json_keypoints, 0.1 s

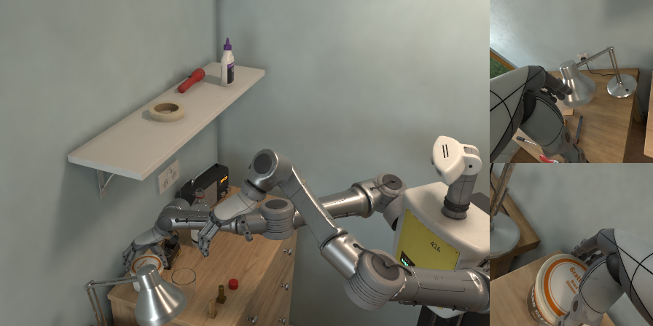R 841 -466 95, 1 2 -100, 95 -30 1, 104, tips 8 -13 132, 25 113 134, 7 115 134, -11 112 132. L 687 -120 421, 0 0 -100, -100 0 0, 104, tips 9 10 133, 25 -112 135, 7 -113 135, -11 -113 131. Camera 1028 794 1211, -34 -80 -50, -92 38 2
{"right": {"points": [839.5, -468.4, 215.4, 782.3, -447.1, 95.0, 900.1, -484.8, 95.9], "thumb": [8.5, -12.6, 131.7], "index": [25.0, 113.0, 134.3], "middle": [6.5, 115.3, 134.4], "ring": [-11.0, 111.7, 131.6]}, "left": {"points": [686.8, -120.6, 541.5, 624.8, -120.4, 421.5, 748.5, -120.4, 421.4], "thumb": [8.8, 9.9, 133.1], "index": [24.9, -112.5, 134.8], "middle": [6.5, -112.5, 135.3], "ring": [-11.4, -113.2, 131.3]}}

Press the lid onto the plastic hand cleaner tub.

{"right": {"points": [841.6, -468.8, 202.9, 786.4, -447.5, 83.6, 896.4, -482.8, 82.3], "thumb": [5.4, 20.6, 133.5], "index": [23.2, 88.9, 138.3], "middle": [6.5, 101.3, 135.4], "ring": [-10.1, 102.4, 133.5]}, "left": {"points": [687.8, -121.1, 541.2, 625.8, -120.9, 421.3, 749.5, -120.8, 421.2]}}
